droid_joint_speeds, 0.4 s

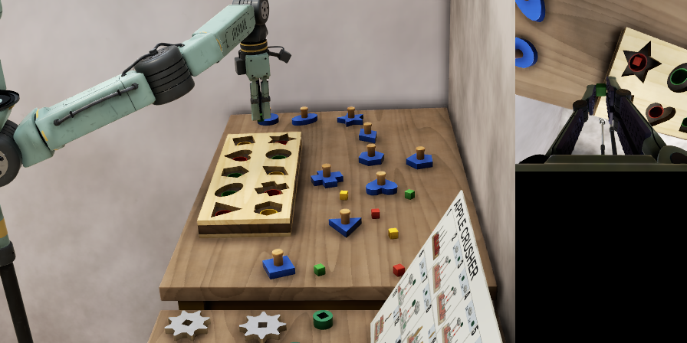R joints -14 108 -94 62 -73 95 56, 670 458 94, 1 1 -100, 35 -94 0, 16. Torso joints 590. Base. Camera 999 -1341 751, -17 90 -41, 98 15 -8

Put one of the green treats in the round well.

[0.56, 0.06, 0.05, 0.41, 0.06, -0.07, 0.32, 0.90, 0.000, 0.000, 0.000, 0.000]
